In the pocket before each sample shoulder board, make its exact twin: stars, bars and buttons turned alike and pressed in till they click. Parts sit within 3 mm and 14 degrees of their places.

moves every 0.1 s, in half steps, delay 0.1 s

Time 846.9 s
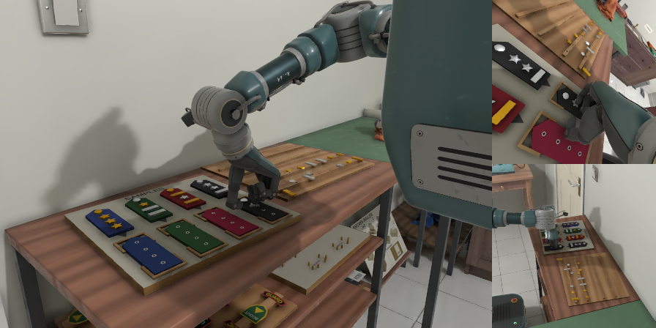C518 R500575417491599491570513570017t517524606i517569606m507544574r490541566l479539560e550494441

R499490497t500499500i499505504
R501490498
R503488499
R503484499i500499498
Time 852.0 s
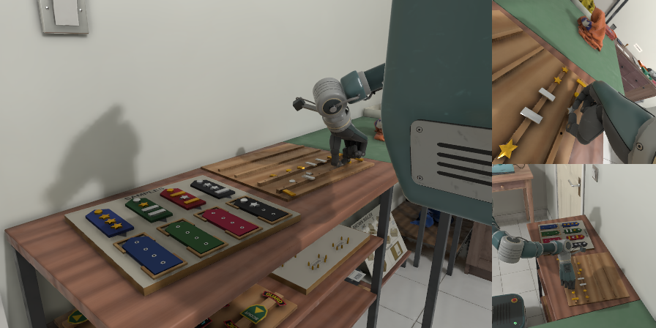C518 R563576486500600500570500571002t518533607i518556608m507544570r490540562l479539557e617495444

R485474479m500500497r500500497l500500498
R474476463m500500497l500500498
R456480442m500500497r500501497l500500498
R443486425
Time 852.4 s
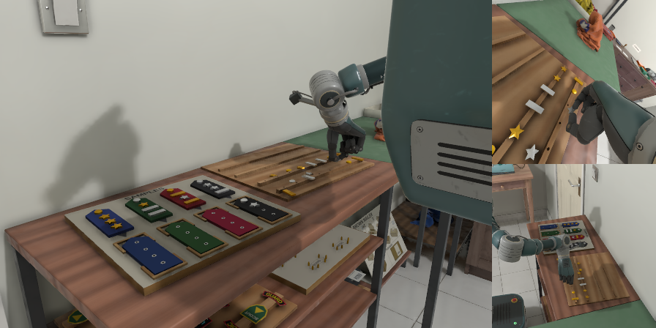C518 R560572481500600500570500571002t518533607i518556608m507544566r490540559l479540554e617493444

R436492414m500500497r500501498l500501498e446492516
R433498410e436492517
R432498409t500505496i501493496m500501498r500501498
R431498406l500501499
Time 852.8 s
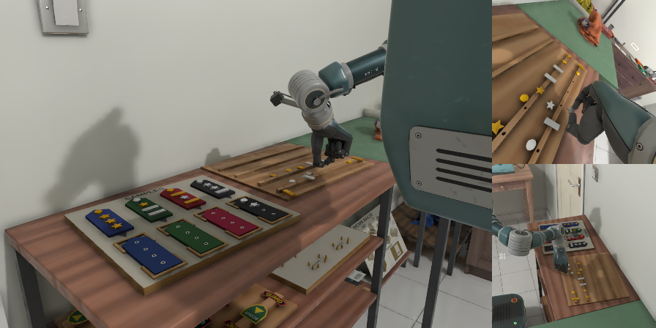C518 R546570463500600500570499571002t518533607i518556608m507544563r490541557l478541552e606492447

R431500406r500501499
R430500408r500501499
R430502408t500503498i501495498e401496500
R431502406t500501498i501497498m500500501r500500501l501500501e392484492
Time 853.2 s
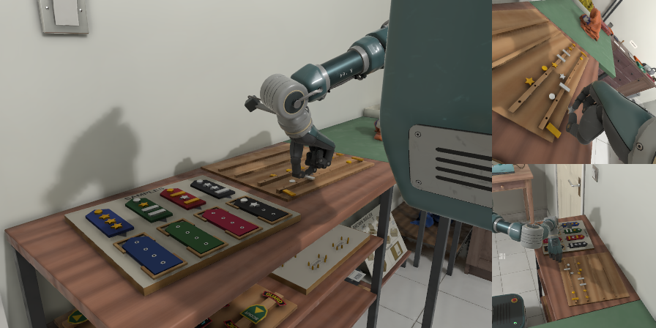C518 R530571442500600500570499571002t518533607i518556608m507545563r490543556l478542551e582493449

R430504408t500502498m500500502r500500502l501499502e384478483
R433506410m500500503e391484475
R438508417i500496498r500500502e400488471
R448510428e412488467
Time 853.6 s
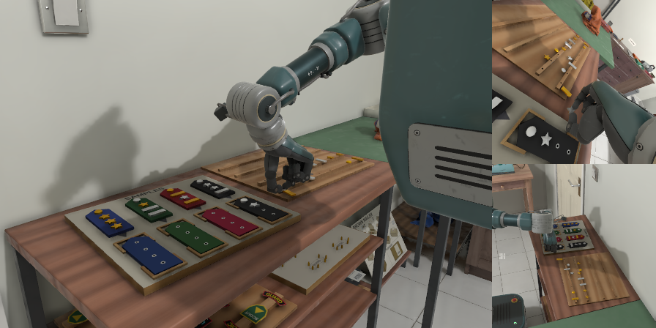C518 R517572426500600501570499571002t518534606i519557608m507545565r490542558l479541553e564490446

R460506447t500502498i501495498e433490471
R474508463m500500499r500500499
R487502480l500500499
Rt500501499i500496498
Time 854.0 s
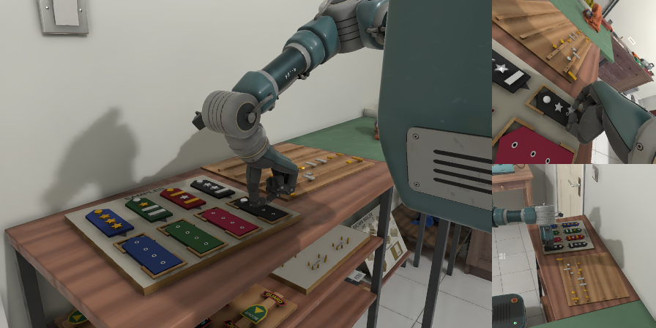C518 R510573416500600500570499571002t518534606i519557609m507545565r490542558l479541553e549489440

Rm500500501l500500501
Rr500500501
Rt500502498
hold
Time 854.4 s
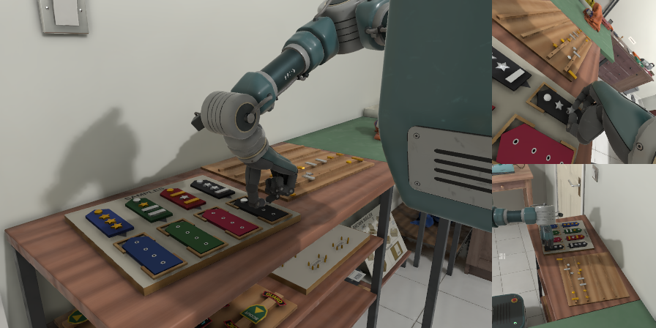C518 R509574415500600500570500571002t518533607i518557609m507545565r490542558l478541553e548489439

hold
R499504497500502500500
R500508496
R500510496502502501500
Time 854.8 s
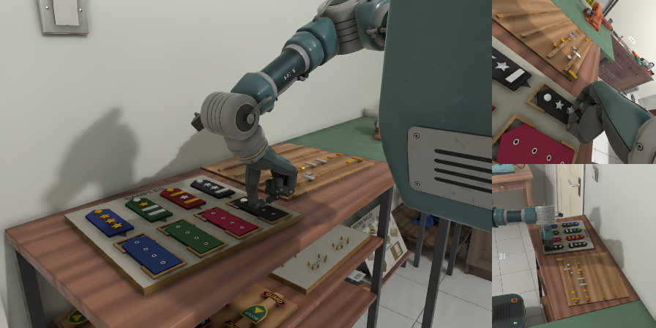C518 R509574415500600500571500571002t518534606i518557609m507545566r490542559l478541554e548489439

R499510497502502501500
R499506497
R499502497
hold
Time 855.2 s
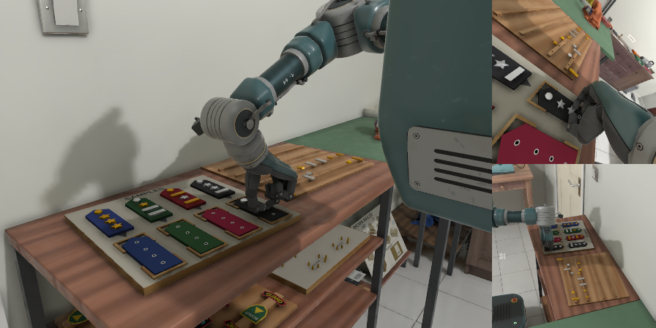C518 R509576415500600500572500570002t518534606i518557609m507545566r490542559l478541554e548491439

hold
Rt500501500i501498499
R499500497t500499500i500499500
Ri500501500
Rt500498500i499502500
